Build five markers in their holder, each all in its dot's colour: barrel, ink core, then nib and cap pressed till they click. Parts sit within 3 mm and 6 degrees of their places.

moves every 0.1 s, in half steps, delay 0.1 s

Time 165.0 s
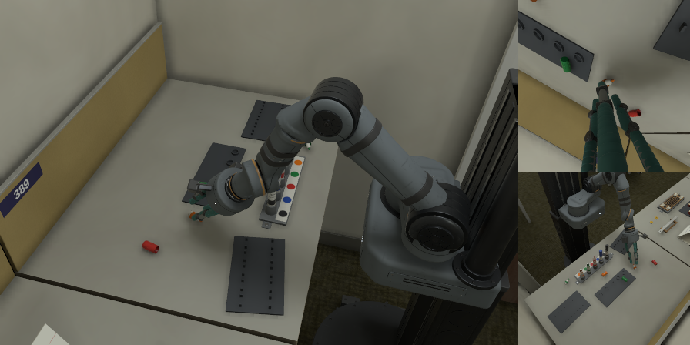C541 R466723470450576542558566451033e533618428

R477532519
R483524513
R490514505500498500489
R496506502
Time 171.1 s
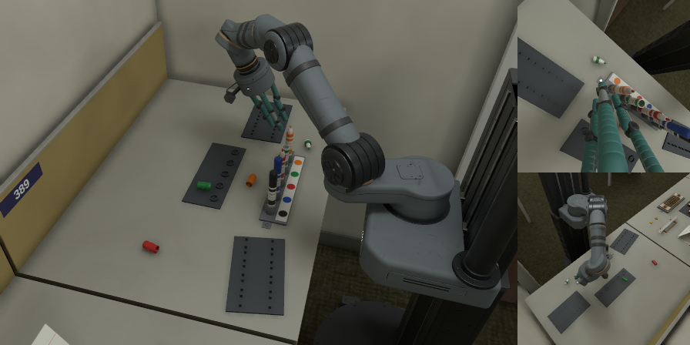C541 R519708546540592504584465458033e518623497

R544514531531540549500e588468455
R549516520530544546500
R550518514529546545500
R550520507529548545500
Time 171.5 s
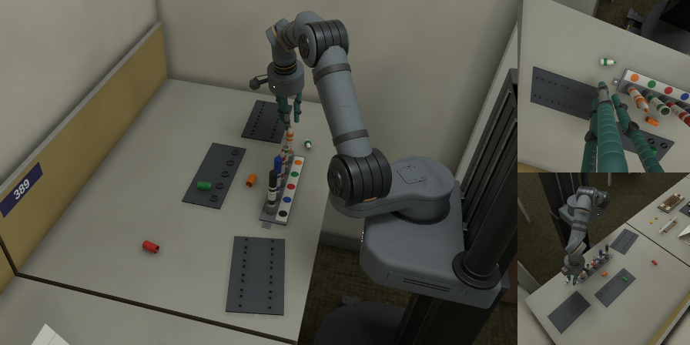C541 R528711552509598519571507430033e536616488

R548520498530552544500
R541522487529554541500
R533522480528552535500
R530524478528546527500
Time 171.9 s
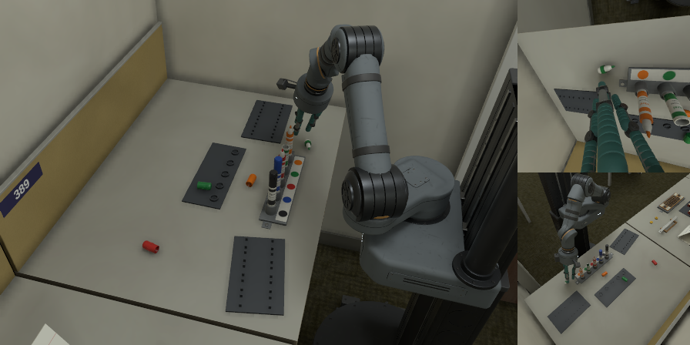C541 R538716550490591540532541415033e551613476

R526524481527538517500
R520524486527528505500
R518522494527518498500
R513518501519508495500
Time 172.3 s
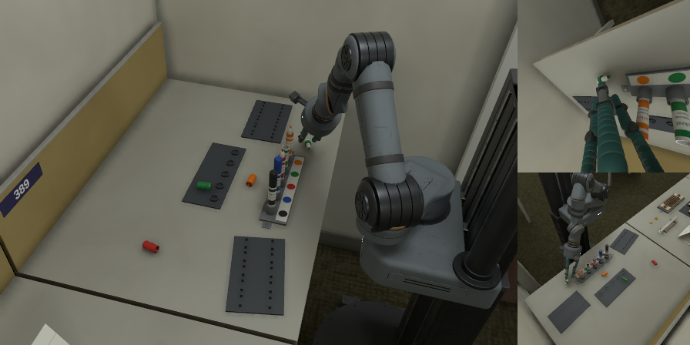C541 R543721546493580560506560420033e555613469

R508510502510502499500
R502504504
R499502502501500498500
R499500502
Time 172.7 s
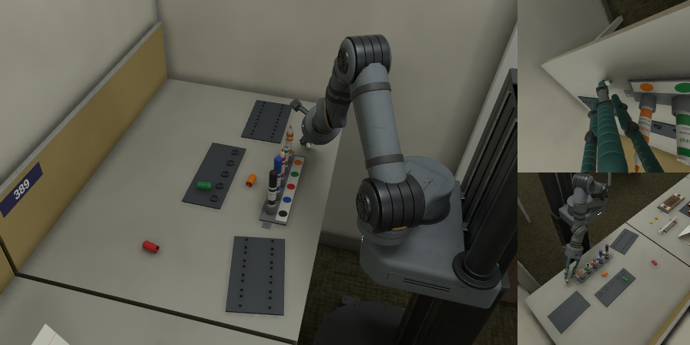C541 R544723547495576565505566425033e554615471

hold
R501502503
R501512514e495504520
R501524526500502500500e488516539
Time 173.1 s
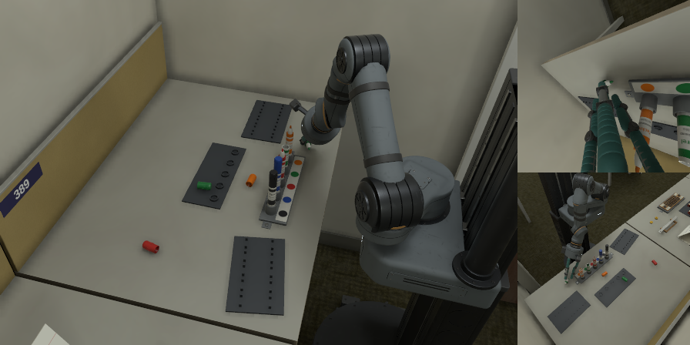C541 R544723547496575565505566425033e553615471

R499532532
R499532529
R499522521
R499514513500500500489
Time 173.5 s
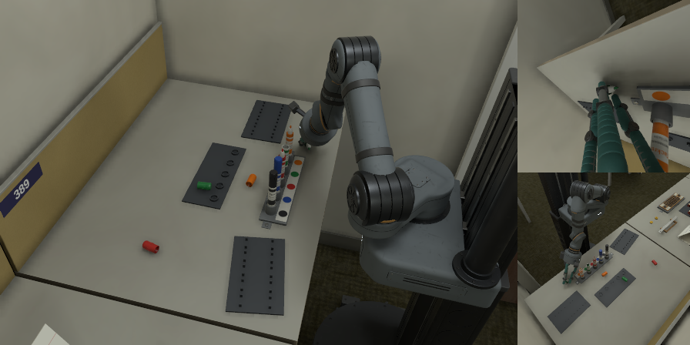C541 R544730554497576565504565424033e552620479

R499506506
hold
hold
hold
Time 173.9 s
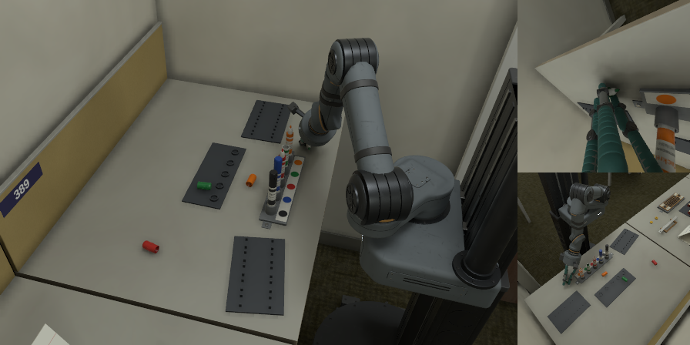C541 R544731555497576565504565424025e551622481

hold
R500498500
R500490500500498500507
R501478494496496500500
R505462477485492498500
R508450460474488496500
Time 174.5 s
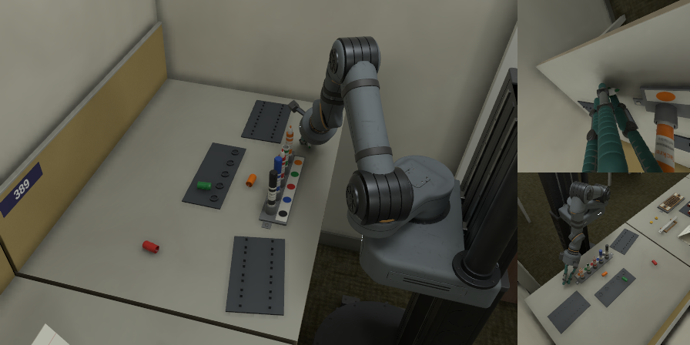C541 R544728554496576564506565424025e552620479

R505452456469482493500
R502456462470476489500e518474459
R495454457470464480500e494466482
R487452452468454471500
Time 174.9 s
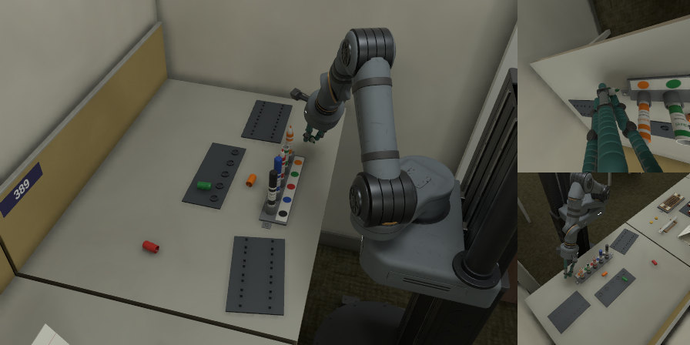C541 R545718546493588547519548414025e556611471

R484450448468450464500
R486448445467450461500
R486450445468454460500
R483454447468456457500
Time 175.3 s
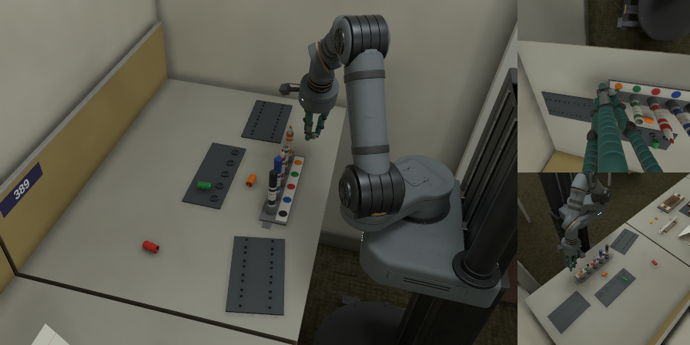C541 R542708535502597525557520420025e550604468

R473466451467458454500
R465478458467458454500
R455492470467460454500
R448504482465460453500
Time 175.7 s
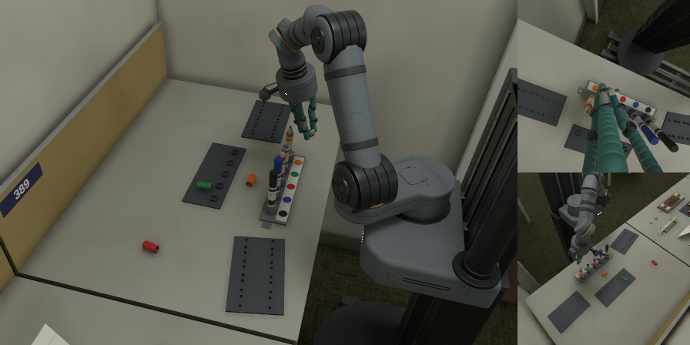C541 R536700524528596507579481442025e537604471

R443514489465462453500
R447518491467466454500
R453520493469470455500
R462522493470474461500
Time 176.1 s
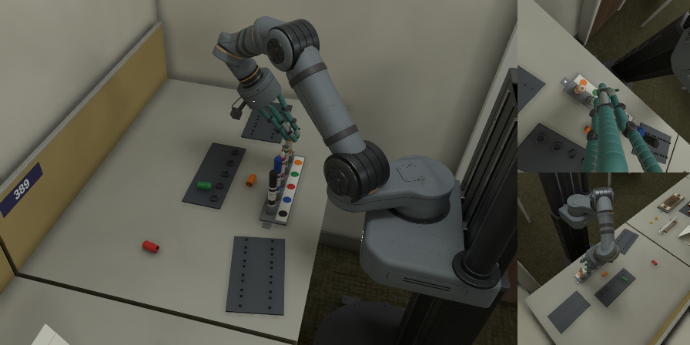C541 R525702521559581496577442474025e516617483

R477520495479482473500
R491514499489492487500
R498506499
R500502500498498499500
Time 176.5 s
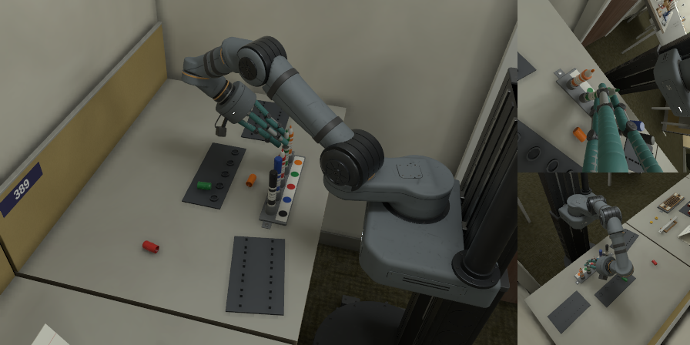C541 R520706520575566494565425494025e504629491

hold
R500500500500500500500
hold
R501502498500500500490
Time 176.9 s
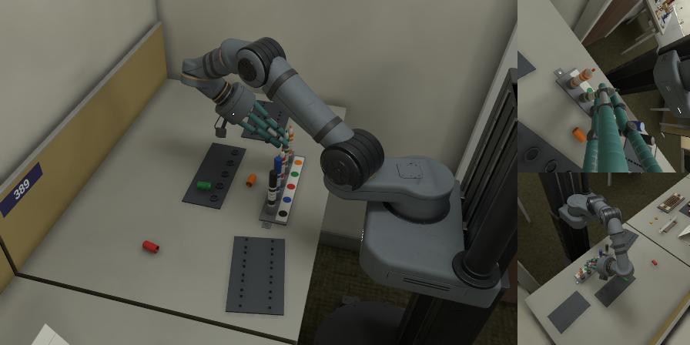C541 R520706520575565494565424495025e503630491

R501508498503500499500
R501516498506500501500
R500520500504500500500
R500520500
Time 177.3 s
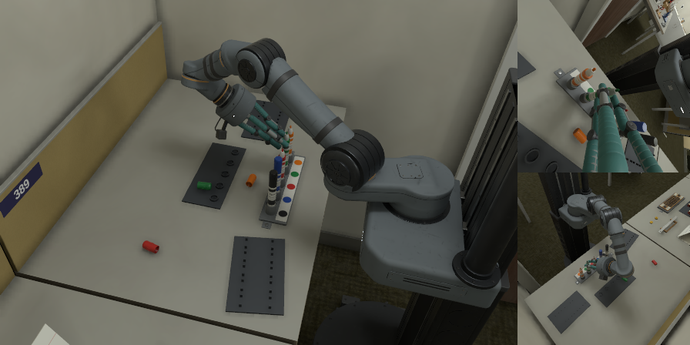C541 R520707520575566495565425493024e503630490

R499520502
R500520500
R500516500
R499520502
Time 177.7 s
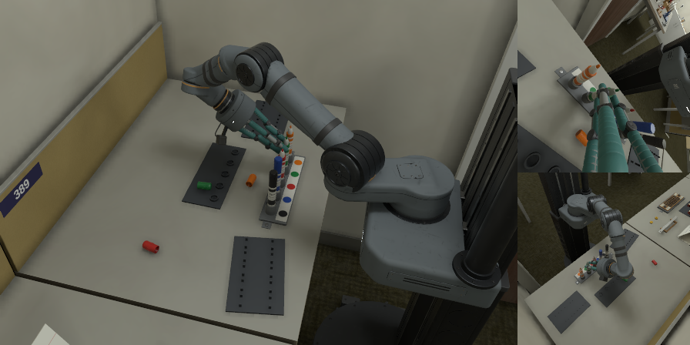C541 R520711520576565495565424492024e502633491

hold
hold
hold
R499510502500498504506
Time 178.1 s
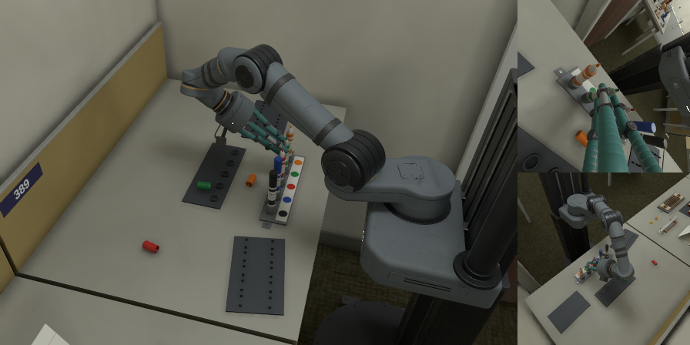C541 R520711520577564495563423492025e502634491

R500502500500498504510
hold
R500496500
hold
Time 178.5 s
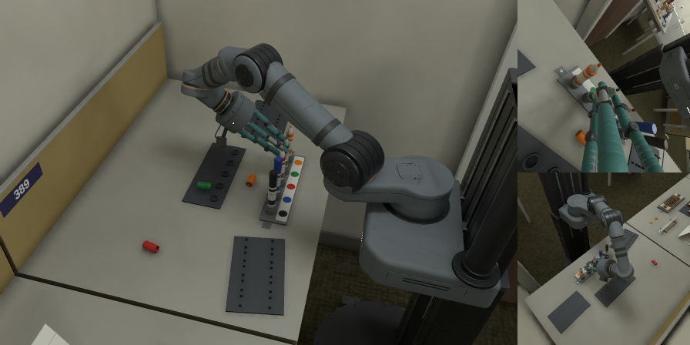C541 R520712520576565495565424493035e502633490

R497498501
R487488502
R474478501499498502500
R459482487484480507500
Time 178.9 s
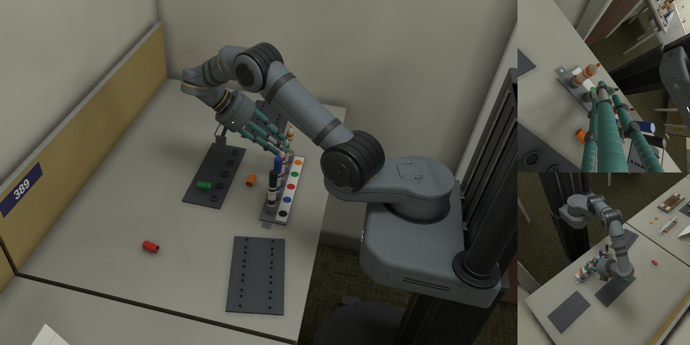C541 R519710520576565496565424493035e502632490

R446490465468462514500
R434498444457448516500
R426504429455442517500
R423510426453440516500
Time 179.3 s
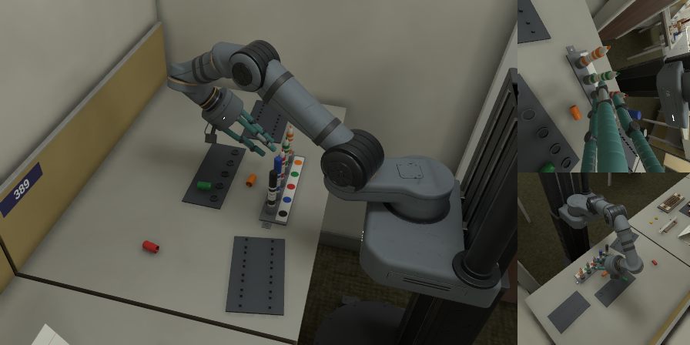C541 R508708513570571500569432524035e499628484

R423510423453440516500
R421510422455440517500
R420510424456438518500
R423512423457436516500e487500448
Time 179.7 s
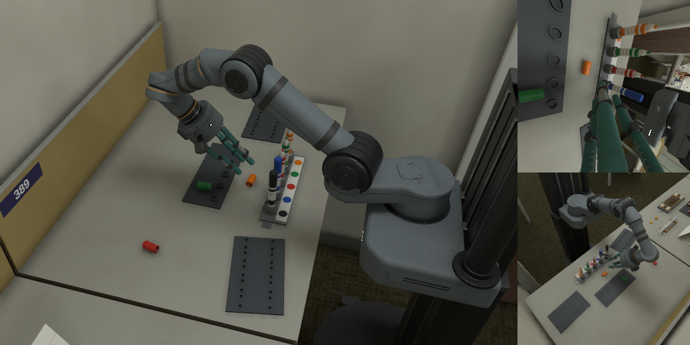C541 R491710497560580504553456572035e495625472

R423512426459436517500
R422512425459436517500
R422512427461434518500
R422512427462434517500
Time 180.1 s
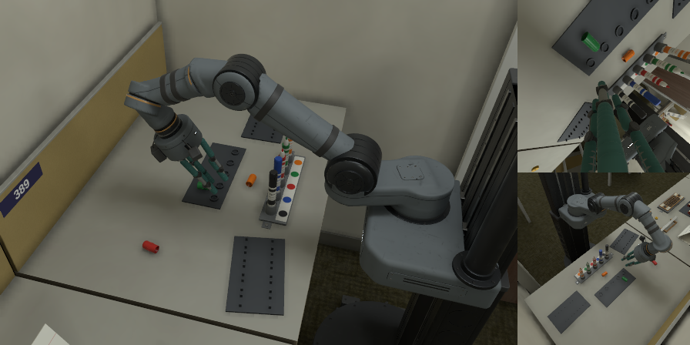C541 R474712480547588505514487598035e492626462

R421512426464434518500
R421514429465432519500
R420516431466432521500
R422516432468432523500
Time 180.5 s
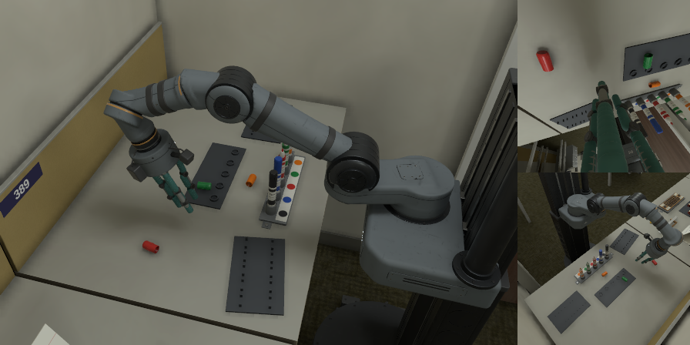C541 R457715464534594501464512593035e488629455

R423516435470432522500
R432518442472436518500
R446520458476446516500
R467518478485466510500
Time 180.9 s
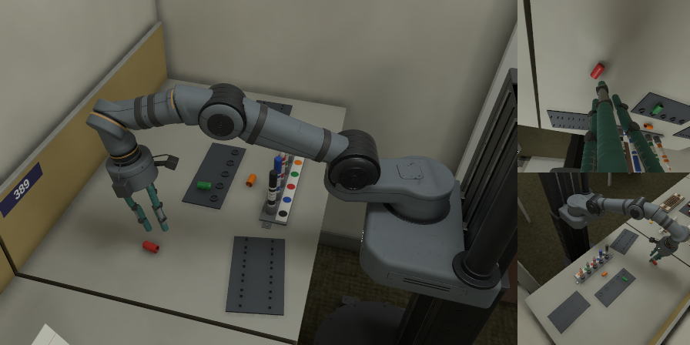C541 R441718450521598494423521560035e484638452

R486512496493486503500
hold
R499502502499500502500
hold
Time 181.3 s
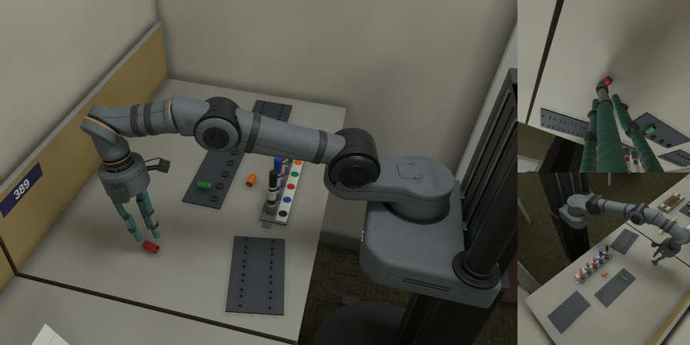C541 R437721447519598490413521545035e482644452

hold
R503518495
R507538492
R510546492
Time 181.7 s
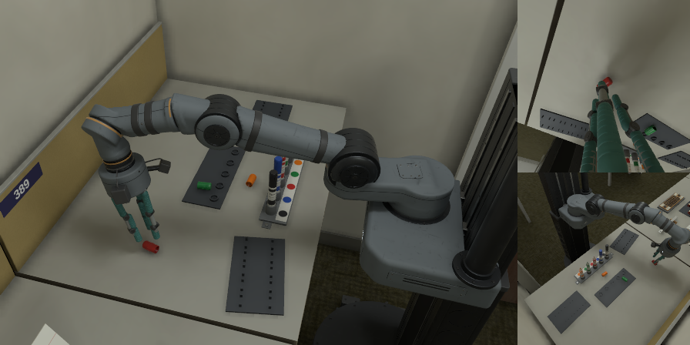C541 R438722447518598490413521545035e483642452

R509542496
R505530499
R503518499500500500487
R500508500
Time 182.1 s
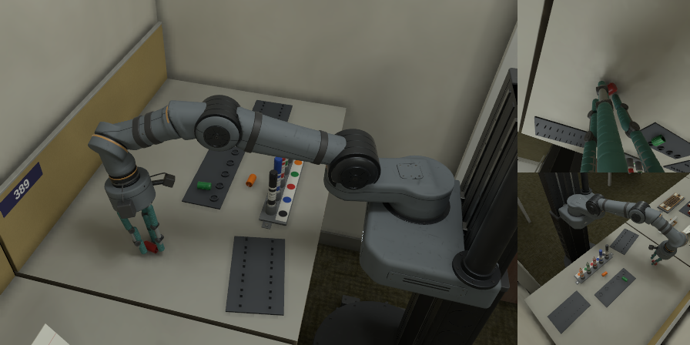C541 R439731445518598490413521545035e482642451

hold
R500500500
hold
hold
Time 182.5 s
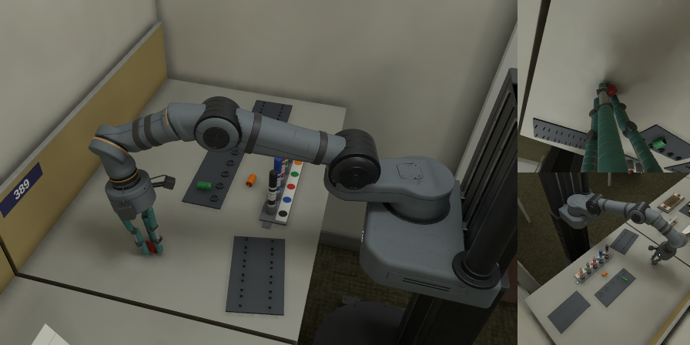C541 R439732445518598490413521545026e482643451

R500498500
R500492500500500500506
R503486499500504500500
R517488499500526500500
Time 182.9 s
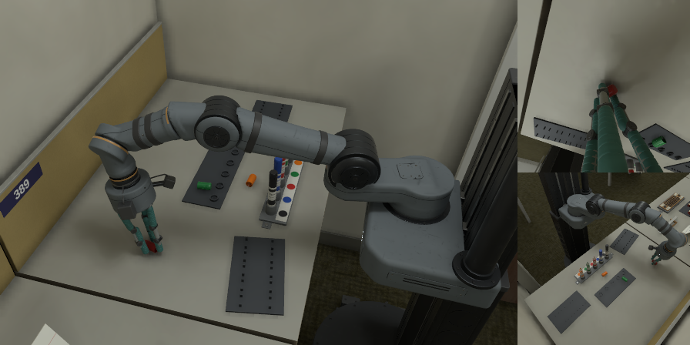C541 R439731445518598490413521545025e482642451

R533492496501548498500e524440498
R546494493501564498500e534430495
R554498488501570498500
R557502490500570500500
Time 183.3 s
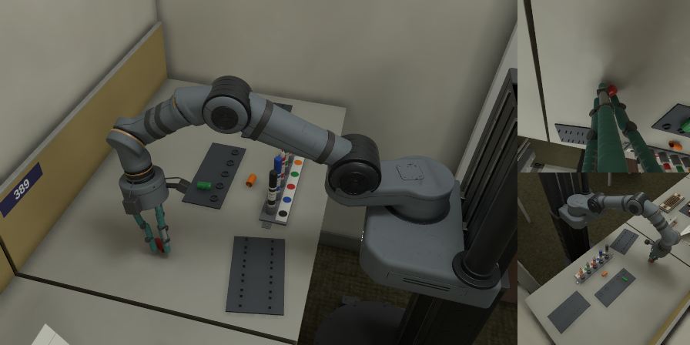C541 R447729444514598484437521574025e487631450

R551504493500564500500
R533506496501542498500
R513508498501518498500
R503512499
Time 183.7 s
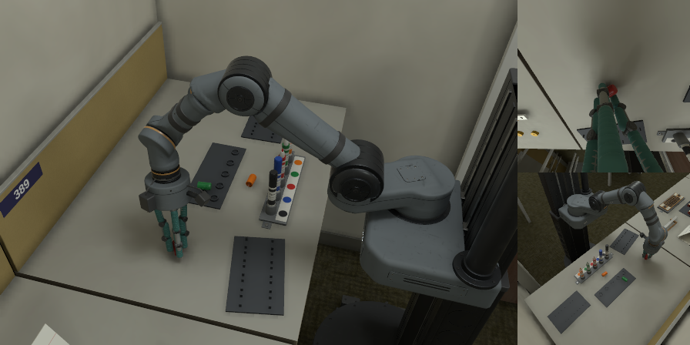C541 R455730443506598480470521593025e495620450

R500512500500500500510
R500508500500500500509
hold
R500500500
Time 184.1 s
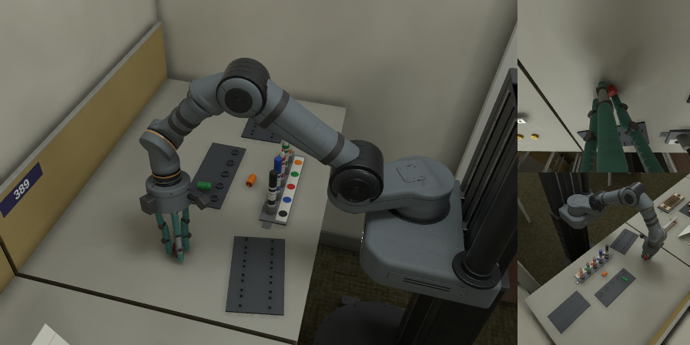C541 R455732443506598480471521593035e495621450

R500498500497500498500
R501496503481500493500
R498492503461500488500
R498492508451500484500
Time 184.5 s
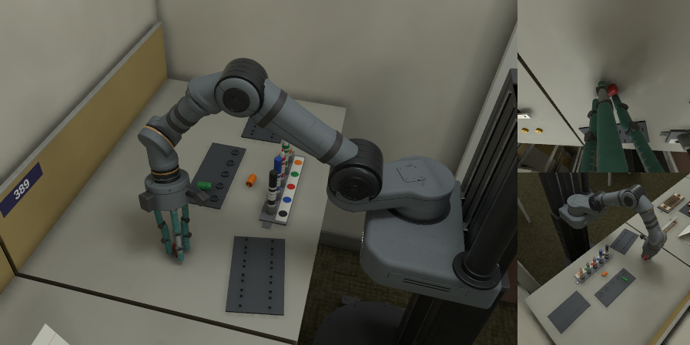C541 R456731443510595472471530591035e493622452

R496494507448500485500
R498496503448502485500
R498498503453502485500
R500500504468502490500
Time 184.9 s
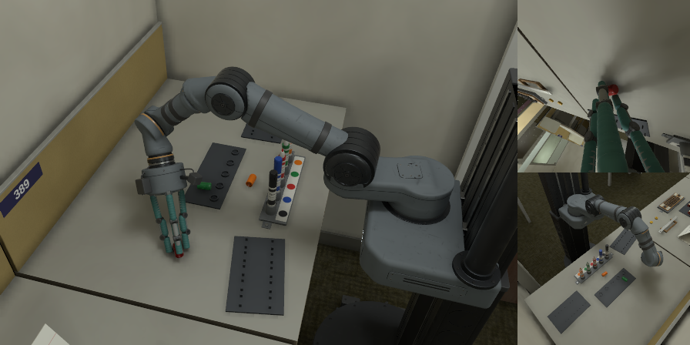C541 R455730444519577440477563574035e488638471

hold
R499498497497500501500
hold
hold
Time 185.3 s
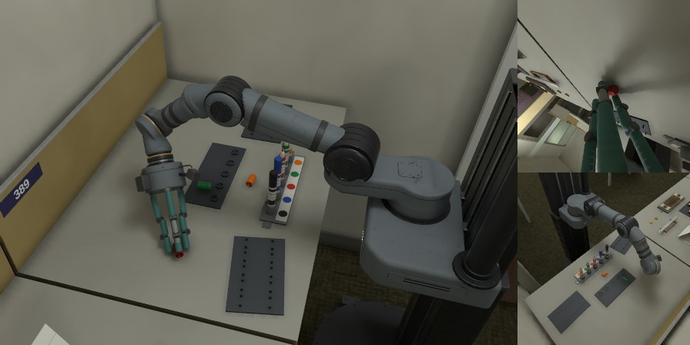C541 R455730444521571433479571567035e486647478

hold
hold
R500504500
R500508500500498500488
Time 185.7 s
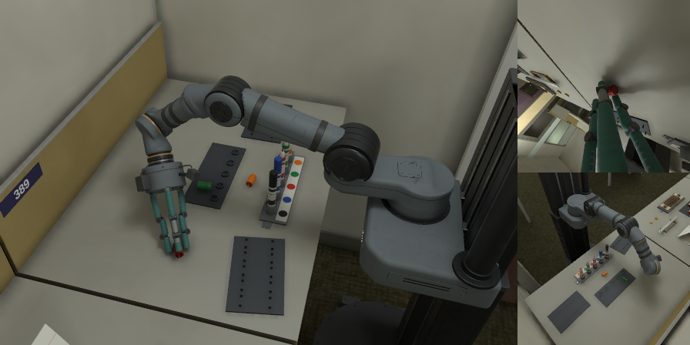C541 R455730445521571433479571567035e486647478

R500506500
hold
hold
hold
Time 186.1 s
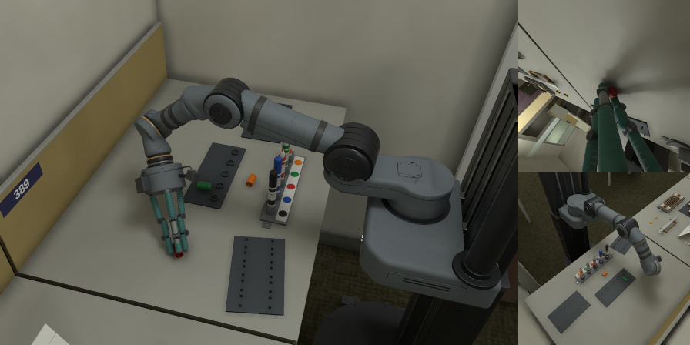C541 R455731445522571433478571567026e486648478

hold
hold
R500492500501502498506
R502482504503504495500
R516470519513514482500
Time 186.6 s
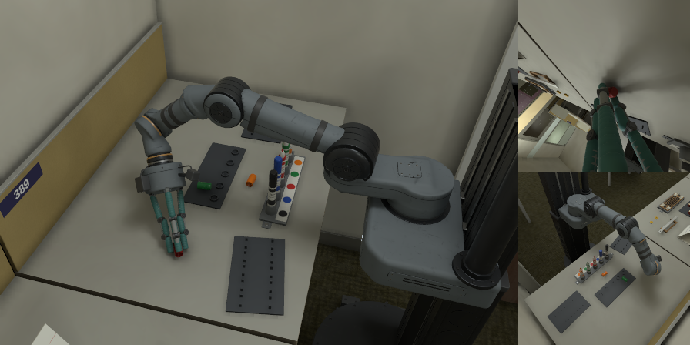C541 R455730445522571433480571568026e486647478

R531462537525526466500
R546456556532534454500
R557454567537540450500
R563456573539542451500
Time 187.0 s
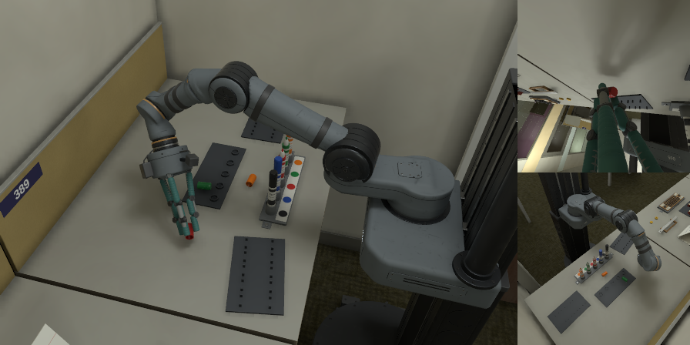C541 R462722454527576442512558581026e489638478

R566458573538542453500
R567460575541542452500
R567460575542544453500
R568460574543544456500
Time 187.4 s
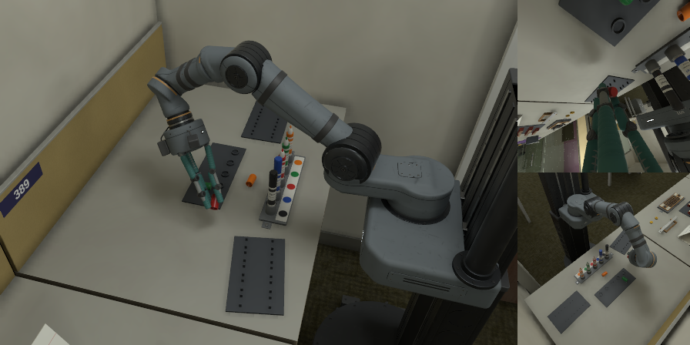C541 R476713470537581454554522581026e496627481

R568460574544544459500
R569462575546544458500
R569462575548546459500
R569462575549546462500
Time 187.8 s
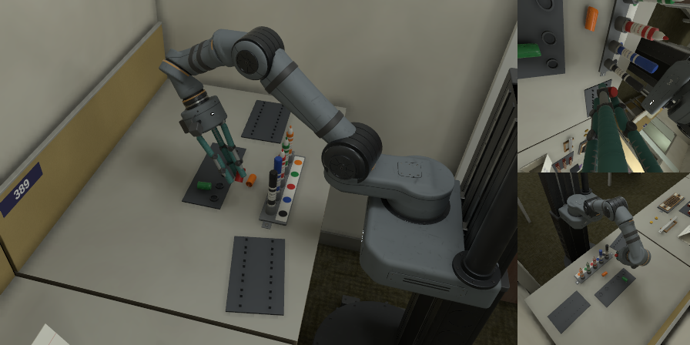C541 R491704485548581466578479559026e502621483

R570464573551544463500
R571466571551544463500e518492509
R574472568551544463500
R568484553548540466500
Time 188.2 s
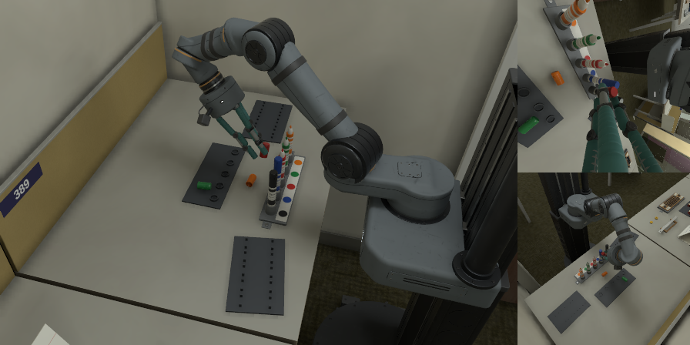C541 R506697500558578476581444516026e507617486

R560498541545534469500
R535506523530522478500
R513508510513510489500
R501506503
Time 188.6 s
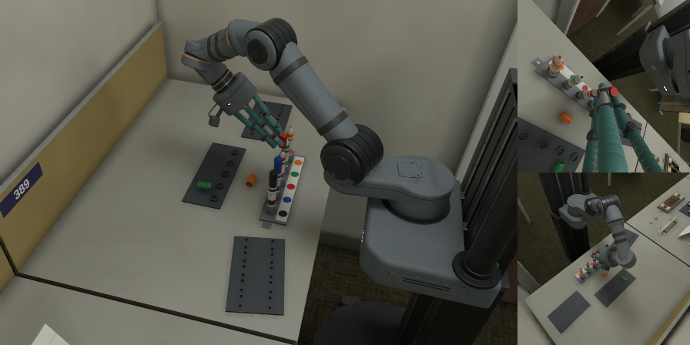C541 R516696507568571482569430483026e508618488

hold
hold
R500504500497500501490
R501508498496500502500
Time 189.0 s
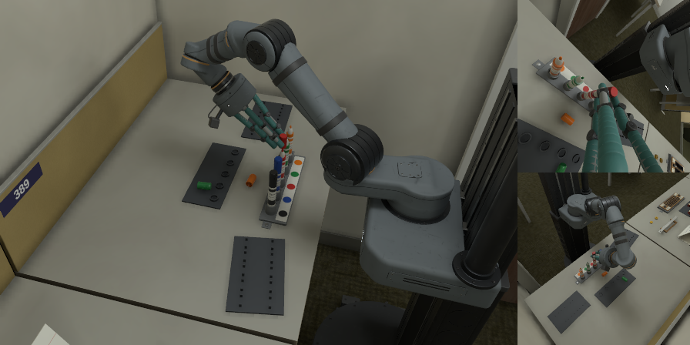C541 R516697507568571482569429482026e508618488

R500520500
R500528500
R500530500498500499500
R498528499
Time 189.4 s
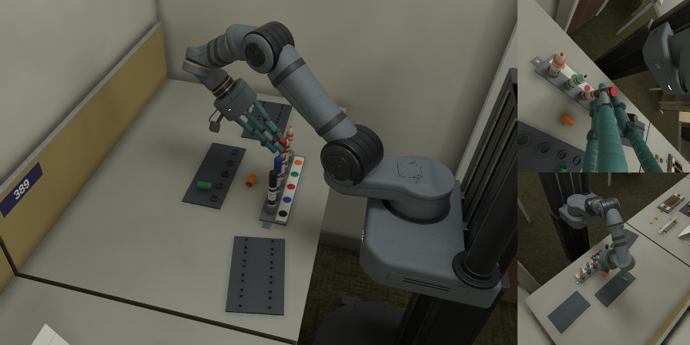C541 R517701507568571481569429483025e507620489

R500522500
R500518500
R500514500
R499520502
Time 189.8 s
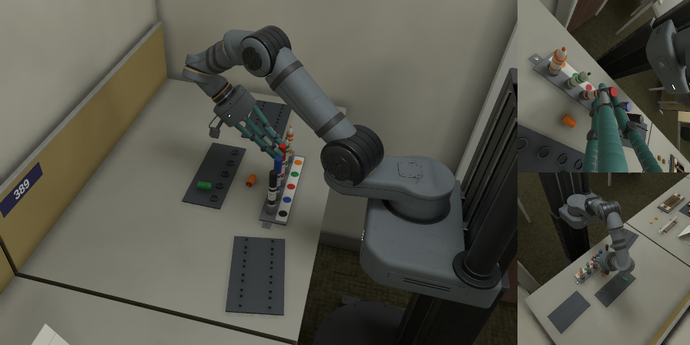C541 R517705507568570480568429483025e505623490

R499518502501500503500
hold
hold
hold
R500514500500500504507
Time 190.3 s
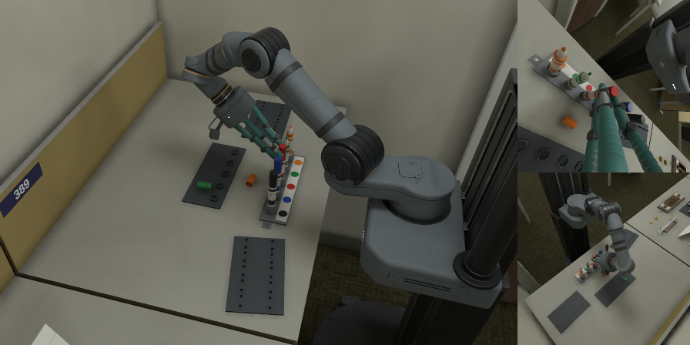C541 R517705507569569480567428483025e505624491

R500508500
R500500500500500504510
R500494500
hold
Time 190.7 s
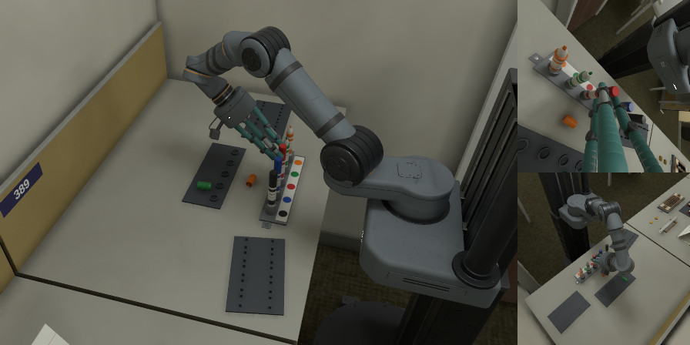C541 R517706507568571480569429483033e505623490

hold
R497498501
R489486503
R478476505498498503500
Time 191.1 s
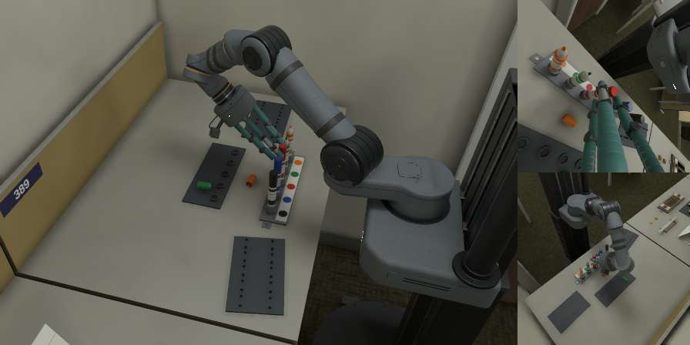C541 R516705507568571480569429483036e506623490

R476484509485488514500
R478498510469478528500
R480510514460472539500
R479516515458468547497
